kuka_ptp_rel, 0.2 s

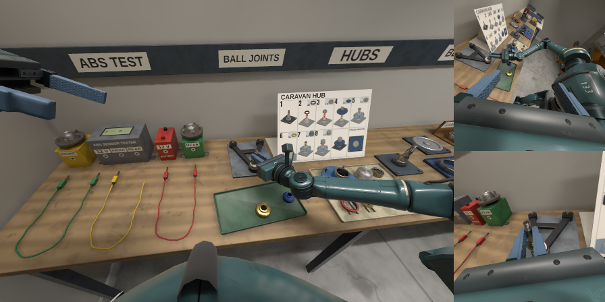R joints 57 57 -92 109 148 35 106, 553 -176 105, 90 36 -26, 37 -93 -1, 13. L joints 55 52 -10 113 -50 89 -8, 354 173 438, -5 -91 -40, -95 -8 30, 110. Torso joints 441. Base. Camera 113 -10 537, 74 -9 -66, -12 -99 0

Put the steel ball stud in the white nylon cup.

R: PTP_REL {A1 0.17, A2 -0.92, A3 -0.69, A4 -3.35, A5 -2.74, A6 -1.71, A7 3.26}
R: GRIP(0.0)
L: PTP_REL {A1 -0.13, A2 0.02, A3 0.04, A4 0.08, A5 -0.02, A6 -0.04, A7 -0.05}
